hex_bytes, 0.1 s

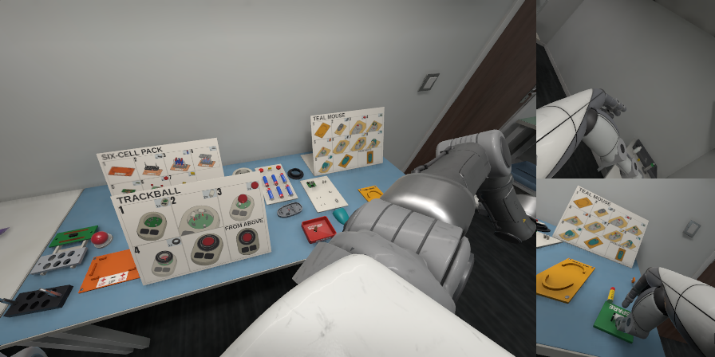R 682 592 462, -24 94 22, -6 -24 97, 9, tips 16 32 134, 16 69 136, 7 47 80, -11 43 71. L -582 125 -98, -94 9 33, 34 0 94, 104, tips 9 10 133, 25 -112 135, 6 -113 135, -11 -113 131. Base. Head -46 43. Camera 638, 0 69 72, 100 0 0

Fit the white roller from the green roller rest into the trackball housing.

7F07F483D800800800E99800800800800800800800800800800800800800800800800800800000800800800800800800800800800800800800800800800800800
